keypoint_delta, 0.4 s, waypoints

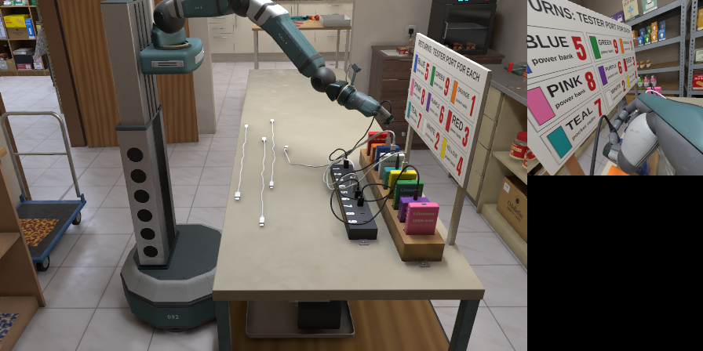R 371 445 1227, 81 58 11, 17 -4 -98, 0, tips 18 35 106, 20 55 108, 7 45 63. Base. Camera 639, -1 45 89, 100 1 0

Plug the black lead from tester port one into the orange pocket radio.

R495527523508488509508489500t501505498i501495497m500500501 B500500500
